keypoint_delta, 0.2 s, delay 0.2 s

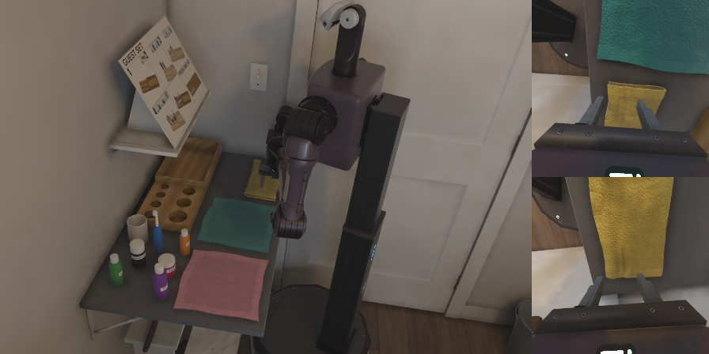R 127 1105 1732, -7 99 11, -99 -8 13, 59. L 100 1106 1522, -6 98 17, -99 -8 12, 59. Base. Camera 1160, 4 57 82, 100 -7 0

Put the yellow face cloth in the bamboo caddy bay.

R462500515506498486506503486 L459499510508504490508498488 B500500500
